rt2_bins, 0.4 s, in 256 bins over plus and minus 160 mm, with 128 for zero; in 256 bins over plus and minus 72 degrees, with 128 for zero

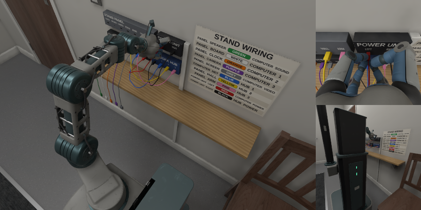R 261 -624 1048, 2 -80 -59, -71 41 -57, 8, tips 0 -13 157, 21 0 125, 0 14 160, -14 0 160. Base. Camera -220 66 1693, 35 -49 -80, -82 -58 0

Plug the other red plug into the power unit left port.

0 128 128 129 128 128 128 232 128 128 128 128 128 128 128 142 132 114 128 132 128 128 128
